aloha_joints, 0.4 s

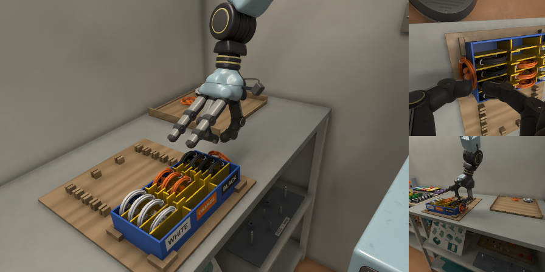R joints 40 33 37 124 0 38 -95, 552 6 972, -11 34 -93, 5 94 34, 13, tips 0 -19 158, 30 125 157, 0 17 160, -30 125 157. Torso joints 550. Base. Camera 136 476 1339, 62 -62 -49, -73 -68 -5
[0.699, 0.569, 0.638, 2.158, 0.007, 0.663, -1.656, 0.09, 0.000, -0.019, 0.158, 0.030, 0.125, 0.157, 0.000, 0.017, 0.160, -0.030, 0.125, 0.157, 0.550, 0.000, 0.000, 0.000]

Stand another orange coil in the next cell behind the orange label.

[0.669, 0.517, 0.643, 2.216, -0.075, 0.552, -1.705, 0.09, 0.000, -0.019, 0.158, 0.030, 0.125, 0.157, 0.000, 0.017, 0.160, -0.030, 0.124, 0.158, 0.550, 0.000, 0.000, 0.000]
